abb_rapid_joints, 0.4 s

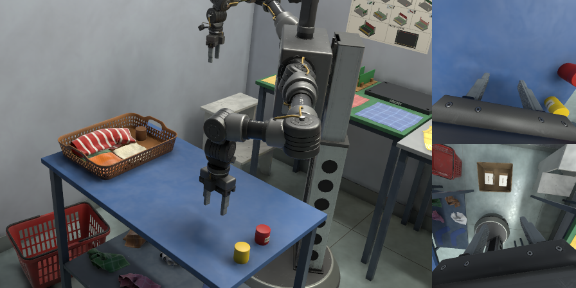R joints 134 60 -130 114 -81 18 -27, 438 -449 213, 0 0 -100, -26 -97 0, 68. L joints 104 96 -111 119 -84 -5 -13, 283 569 63, 0 0 -100, -81 58 -1, 62. Torso joints 704. Base. Camera 173 1829 947, 9 -88 -47, -99 -13 7
T_ROB_R: MoveAbsJ [133.8,59.7,-130.4,113.9,-80.8,18.1,-26.8], vmax, fine, tool0;
T_ROB_R: g_MoveTo 67.5;
T_ROB_L: MoveAbsJ [103.7,96.3,-111.1,119.3,-83.8,-5.0,-12.8], vmax, fine, tool0;
T_ROB_L: g_MoveTo 61.9;
Set_torso [703.8];
Set_base [0.0,0.0,0.0];

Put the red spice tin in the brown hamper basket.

T_ROB_R: MoveAbsJ [133.7,59.7,-130.4,113.9,-80.8,18.1,-26.7], vmax, fine, tool0;
T_ROB_L: MoveAbsJ [87.9,107.3,-96.3,123.7,-82.6,-4.2,-19.7], vmax, fine, tool0;
